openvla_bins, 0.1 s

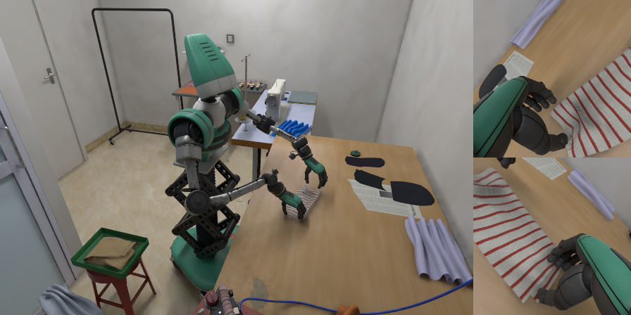R 260 259 1355, 7 86 50, 98 3 -19, 45, tips 15 17 125, 21 77 126, 4 77 125, -12 77 122, -28 80 109. L 394 134 1489, 3 88 48, -77 -28 57, 52, tips 15 -13 125, 21 -80 126, 4 -80 125, -12 -81 122, -28 -82 109. Base. Camera 1731, -1 -86 -51

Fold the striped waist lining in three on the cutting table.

128 128 128 128 131 130 125 128 128 128 128 128 128 128 128 128 128 128 128 128 128 128 128 128 128 128 128 128 138 128 128 128 128 128 128 128 128 128 128 128 128 128 128 128 128 128 128
